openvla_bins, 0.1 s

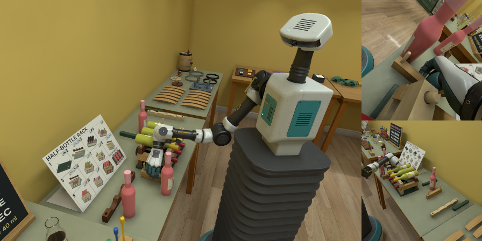R -123 283 1241, -7 87 48, -17 47 -87, 19, tips 16 30 124, 21 65 125, 4 63 125, -13 61 122, -28 62 109. Base. Camera 902, 7 -87 -48

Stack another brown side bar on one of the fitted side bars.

128 128 128 128 128 128 10 128 128 128 128 127 128 128 127 128 128 127 128 128 126 128 128 128 128
